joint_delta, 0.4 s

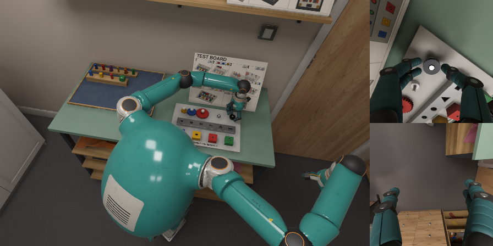R joints 104 141 -69 109 115 -99 -30, 272 -555 1013, 0 0 -100, 89 46 0, 126, tips 0 -75 146, 12 74 147, -12 74 147. L joints 119 19 -75 60 -89 90 -55, 557 -89 843, 0 0 -100, -52 -86 0, 39, tips 0 28 145, 12 -27 147, -12 -27 147. Torso joints 370. Base. Camera -279 -306 1824, 50 33 -80, 60 -80 5

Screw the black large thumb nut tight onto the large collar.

Ri500500500m500500500 L501500498499502498956501t500500500i500501500m500500500 B500500500
